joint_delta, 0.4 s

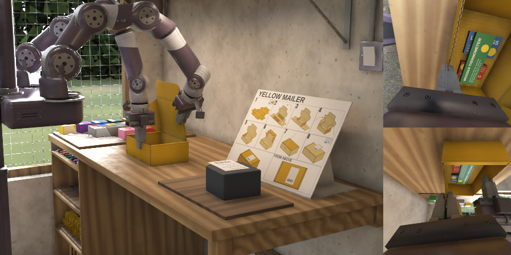R joints 5 36 39 68 56 55 -146, 518 -81 1002, 5 68 -73, -98 -10 -16, 9. L joints -33 52 2 109 -2 16 -56, 385 -21 911, 1 0 -100, 100 -2 1, 2. Torso joints 802. Base. Camera -375 -1799 1316, 47 86 -17, 88 -48 0

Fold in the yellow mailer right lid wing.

R499500499498494499497496 L500499500501500500495528
